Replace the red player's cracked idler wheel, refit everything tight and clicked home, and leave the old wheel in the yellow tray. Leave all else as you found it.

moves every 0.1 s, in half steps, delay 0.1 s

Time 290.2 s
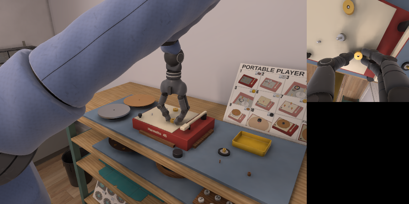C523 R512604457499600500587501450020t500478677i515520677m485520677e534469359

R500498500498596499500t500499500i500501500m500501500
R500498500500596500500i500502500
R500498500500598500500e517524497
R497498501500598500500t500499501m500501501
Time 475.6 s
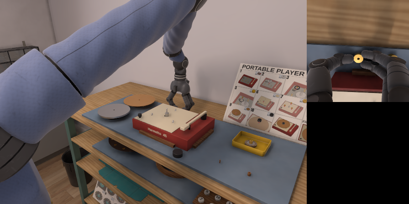C523 R526623513500600500575500434017t500478659i515518660m485518660e516484412

Rt500499500i500501500m500495500
Rt500500499i500498499m500499500
Rt500502498i500496498m500499499
hold
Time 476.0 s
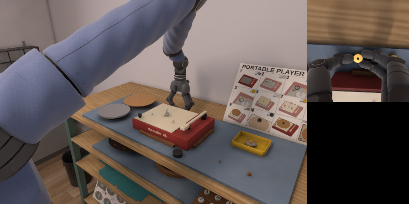C523 R526622513500600500575500434016t500478659i515517660m485515660e516484412

Ri500498499
Rm500499499
Rt500503499i500497499
Rm500498499
Rt500504499i500496499
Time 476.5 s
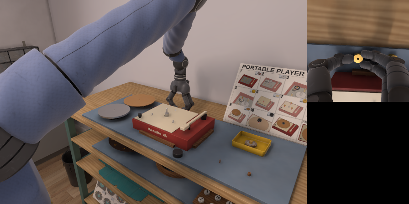C523 R526622513500600500576500434015t500478658i515517660m485516660e516484412

Rm500497499
R498494499
R498490499e507514500
R496478499e513516495
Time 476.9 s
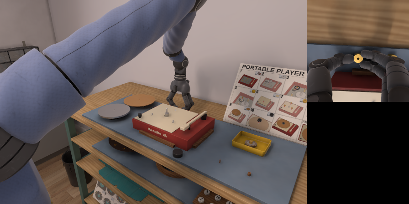C523 R526622513500600500576500434015t500479658i515517661m485516660e516484412

R496462499e515512488
R490438493500504500500e522506478
R482418483500510500500e527502467
R465414467500518500500i500496498e522486460
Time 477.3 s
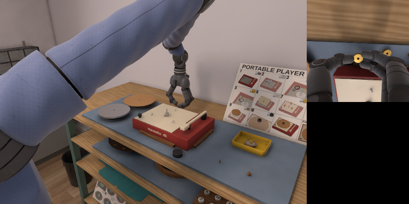C523 R525613512500600501574501433015t500479658i515517661m485516660e520485407

R445424449498528499500t500504498
R429444433497538501500i500495497m500496498
R419466424497542501500t500505498
R417486420497544501500i500494497
